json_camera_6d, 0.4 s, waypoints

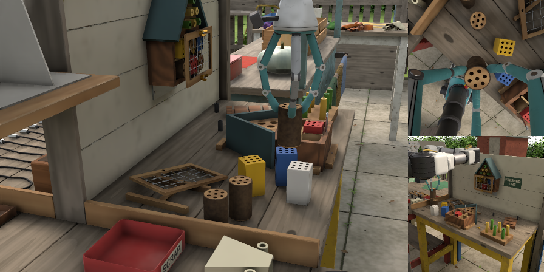R 166 -52 887, 1 94 33, 10 -33 94, 39, tips 0 -24 199, 24 14 199, -23 14 199. Base. Camera 1310, -2 -94 -34
{"arm": {"position": [0.166, -0.052, 0.887], "rotation": [-0.995, -0.020, 0.099, 0.100, -0.329, 0.939], "gripper": 0.039, "thumb": [0.000, -0.024, 0.199], "index": [0.024, 0.014, 0.199], "middle": [-0.023, 0.014, 0.199]}, "base": [0.000, 0.000, 0.000]}

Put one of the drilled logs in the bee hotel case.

{"arm": {"position": [0.200, -0.110, 1.040], "rotation": [-0.995, -0.015, 0.101, 0.100, -0.332, 0.938], "gripper": 0.025, "thumb": [0.000, -0.009, 0.194], "index": [0.003, 0.001, 0.192], "middle": [-0.002, 0.001, 0.192]}, "base": [0.000, 0.000, 0.000]}
